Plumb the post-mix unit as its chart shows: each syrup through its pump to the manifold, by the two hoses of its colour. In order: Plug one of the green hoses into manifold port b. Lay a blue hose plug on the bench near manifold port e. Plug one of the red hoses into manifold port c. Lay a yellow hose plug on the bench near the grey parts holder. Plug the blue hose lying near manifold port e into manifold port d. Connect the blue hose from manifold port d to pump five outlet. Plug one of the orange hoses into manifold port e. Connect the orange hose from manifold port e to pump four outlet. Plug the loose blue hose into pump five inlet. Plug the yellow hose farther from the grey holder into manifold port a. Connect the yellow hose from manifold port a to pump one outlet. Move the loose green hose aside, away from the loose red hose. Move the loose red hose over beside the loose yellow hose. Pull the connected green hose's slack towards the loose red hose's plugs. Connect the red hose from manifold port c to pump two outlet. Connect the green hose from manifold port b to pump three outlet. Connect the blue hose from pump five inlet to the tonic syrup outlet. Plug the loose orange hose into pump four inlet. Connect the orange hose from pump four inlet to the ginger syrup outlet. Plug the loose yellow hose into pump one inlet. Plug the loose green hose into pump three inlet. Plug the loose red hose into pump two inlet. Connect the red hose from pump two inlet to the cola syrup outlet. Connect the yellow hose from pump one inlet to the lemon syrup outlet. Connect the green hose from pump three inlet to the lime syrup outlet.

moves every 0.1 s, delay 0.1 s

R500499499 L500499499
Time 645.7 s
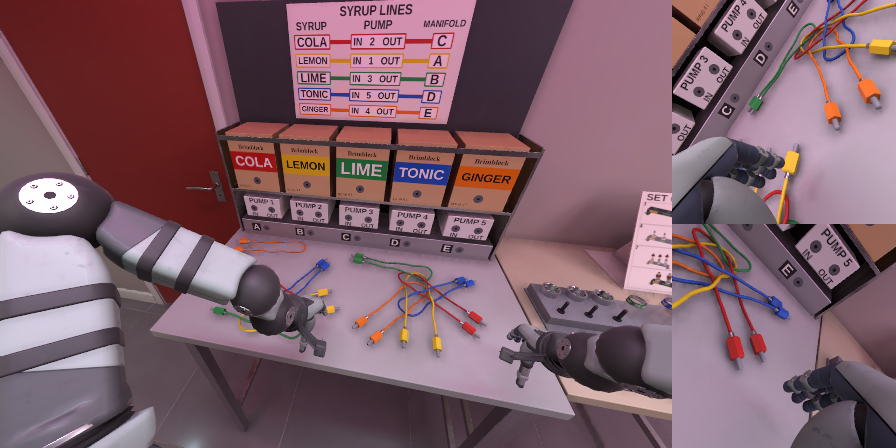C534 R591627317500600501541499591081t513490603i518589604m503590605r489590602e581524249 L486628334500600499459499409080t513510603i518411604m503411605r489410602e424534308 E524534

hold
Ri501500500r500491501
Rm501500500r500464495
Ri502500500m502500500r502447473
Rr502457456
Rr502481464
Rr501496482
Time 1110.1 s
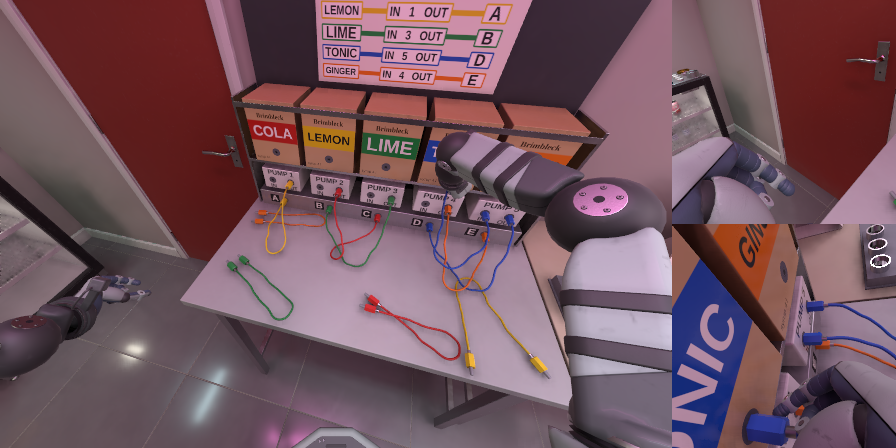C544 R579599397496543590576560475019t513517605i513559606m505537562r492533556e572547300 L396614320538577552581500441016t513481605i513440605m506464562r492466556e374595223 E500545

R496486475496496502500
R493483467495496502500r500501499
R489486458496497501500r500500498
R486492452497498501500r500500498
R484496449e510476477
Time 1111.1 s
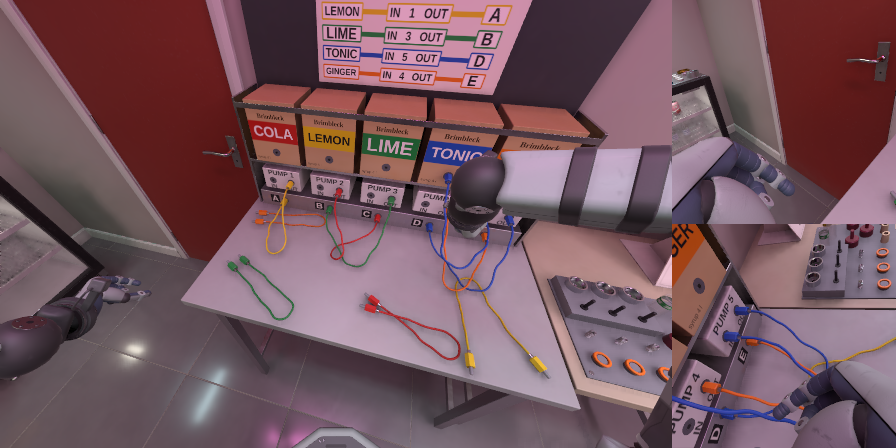C544 R565593355489550586576559475017t513519605i513560606m505536562r492534556e582523278 L396614320538577552581500441016t513481605i513440605m506464562r492466556e375595223 E500545

R497501486499500501500
R500500496
R501500499
hold
hold
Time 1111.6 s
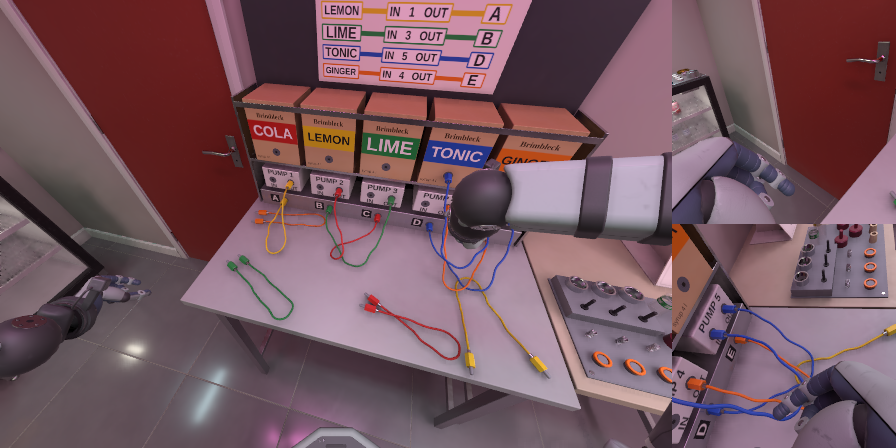C544 R563593348489551585576560474017t513519605i513560606m505536562r492534556e582521275 L396614320538577552581500442016t513481605i513440605m506464562r492466556e374595223 E500545

hold
hold
R500499499
hold
hold
hold
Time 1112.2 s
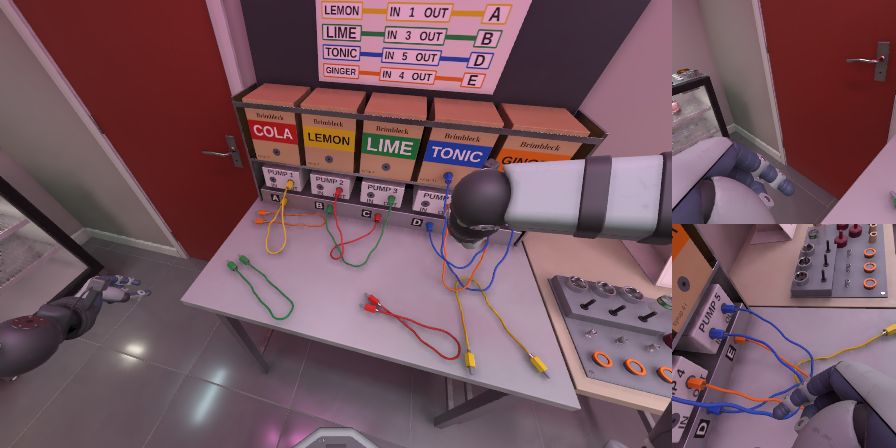C544 R562593348489551585576560474017t513519605i513560606m505536562r492534556e582521275 L396614320538577552581500441016t513481605i513440605m506464562r492466556e374595223 E500545

B503502504
B512507516
B525515531
B536522545
R495502506 B543527554
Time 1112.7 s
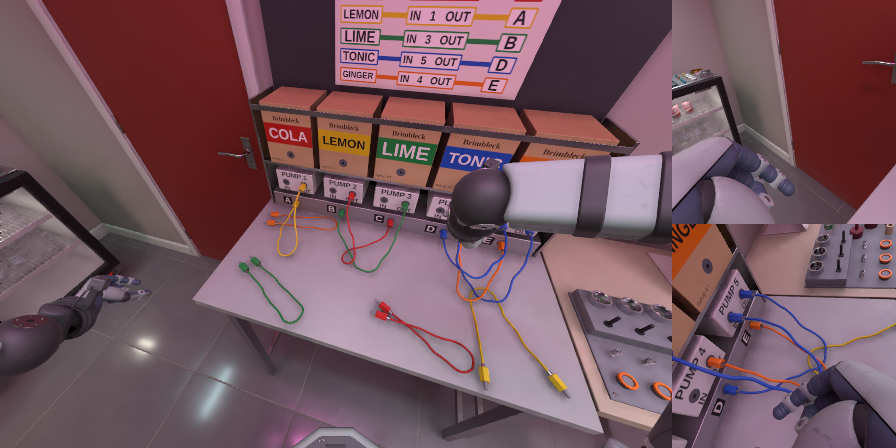C544 R562592349488551585576560475017t513519605i513560606m505536562r492534556e582521274 L395613321537577552581500442016t513481605i513440605m506464562r492466556e374595226 E500545

B545528557
B543527554
B536523546
B526516534
B513508517
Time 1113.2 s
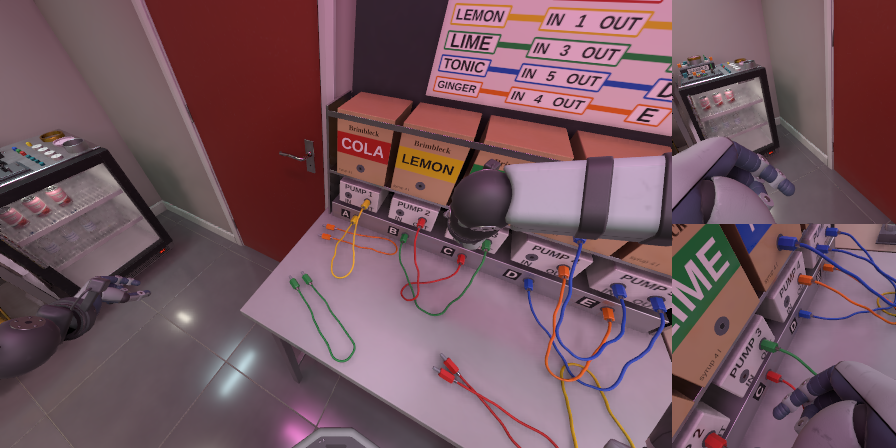C545 R563593347489552585576559474017t513519605i513560606m505536562r492534556e583520273 L396615319538577551581499441016t513481605i513440605m506464562r492466556e376595221 E500545

hold
hold
hold
hold
hold
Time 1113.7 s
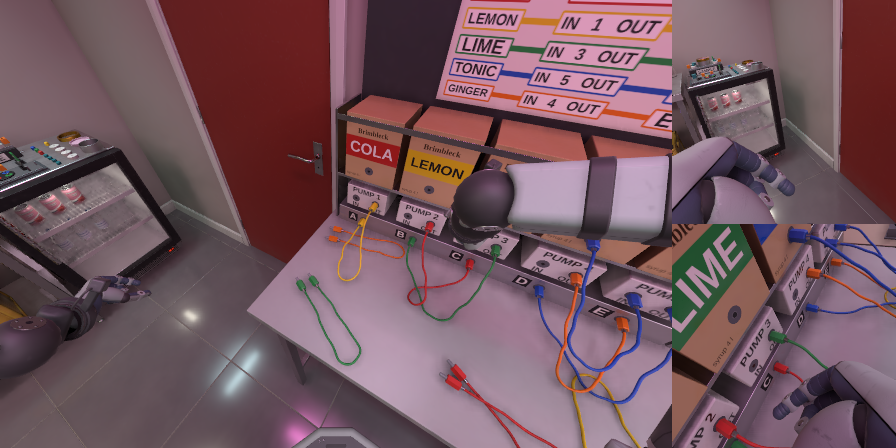C544 R563593348489551585576560474017t513519605i513560606m505536562r492534556e581521276 L396614320538577552581500441016t513481605i513440605m506464562r492466556e374595224 E500545

hold
hold
hold
hold
R494503504500495499500
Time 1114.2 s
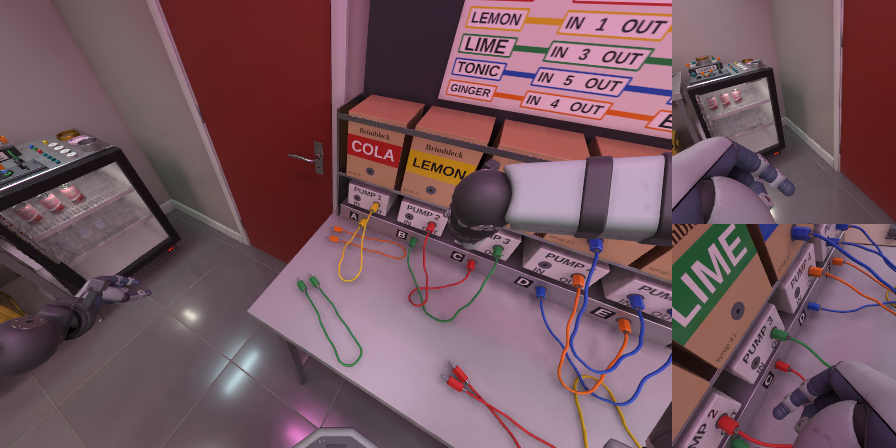C544 R563593347489551585576560474017t513519605i513560606m505536562r492534556e582521275 L396614320538577552581500441016t513481605i513440605m506464562r492466556e375595223 E500545

R485508512499489498500
R479511516498484496500
R477513517498482496500
R478513517499481496500
R480513516500480496500
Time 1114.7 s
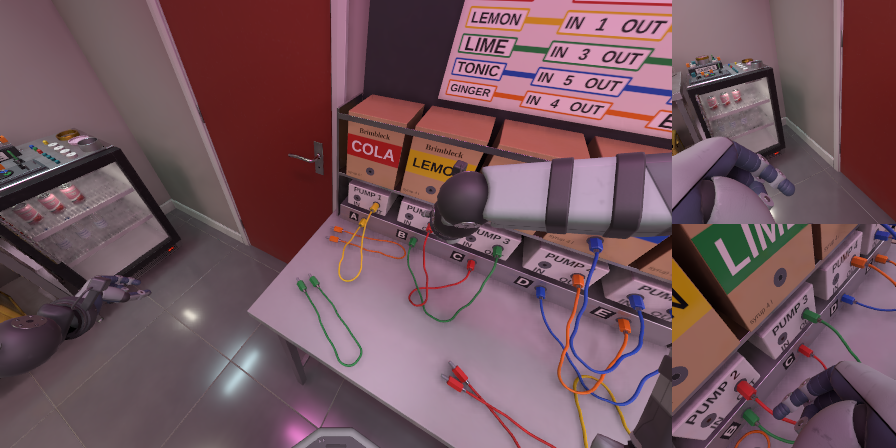C544 R554597354474554580583555489017t513519605i513560606m505536562r492534556e580523279 L396614320538577552581500442016t513481605i513440605m506464562r492466556e375595223 E500545

R480514515500480496500
R480514515500481496500
R480514515500481495500
R481514516500480495500
R481514516501480496500
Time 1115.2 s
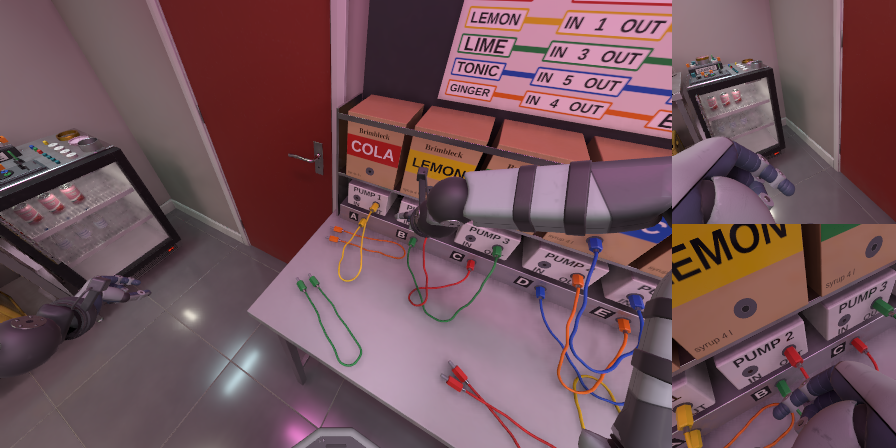C544 R540606364450559564585547523017t513519605i513560606m505536562r492534556e578528286 L396614320538577552581500441016t513481605i513440605m506464562r492466556e375595223 E500545

R481514515501481496500
R481514515501481496500
R481514515502480496500
R480514515502480496500
R480514515502481496500
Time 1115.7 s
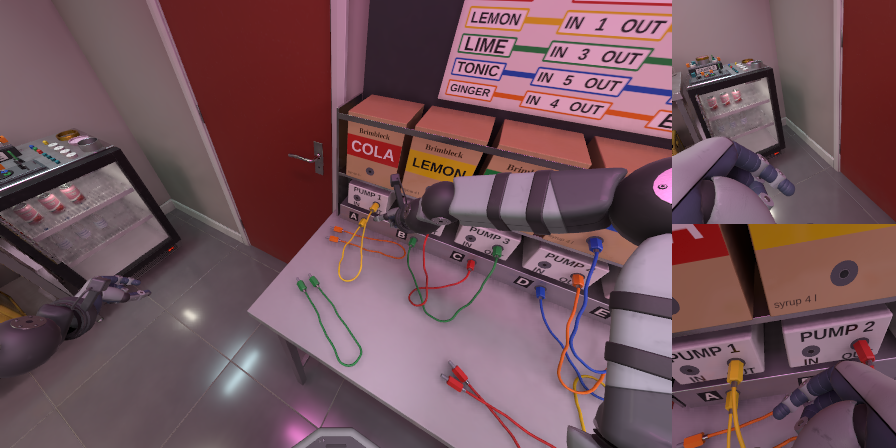C544 R529614372435562544574539554017t513519605i513560606m505536562r492534556e577535292 L396614320538577552581500441016t513481605i513440605m506464562r492466556e375595223 E500545

R481515515503481496500
R481516515503481497500
R481517515503481497500
R482519514504481497500
R483524513504480497500
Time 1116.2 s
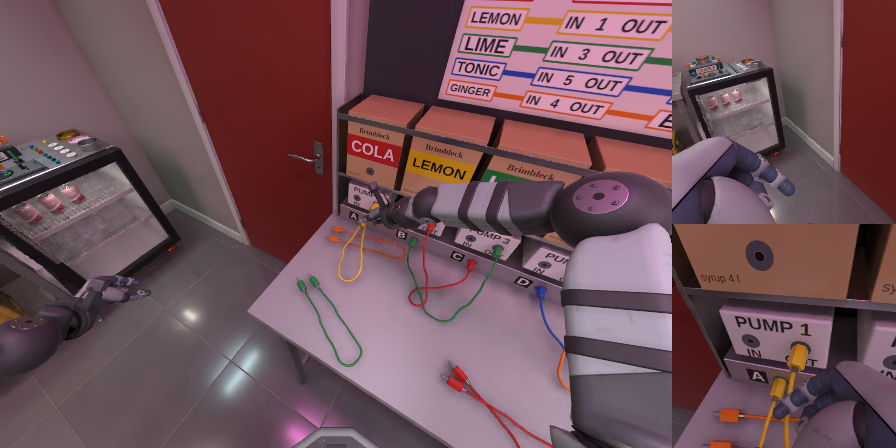C544 R518622380429565525556532577017t513519605i513560606m505536562r492534556e572545299 L396614319538577552581500442016t513481605i513440605m506464562r492466556e375595223 E500545

R485527511504481498500
R490523508503485499500
R494516505502490499500
R497508502502495500500
hold
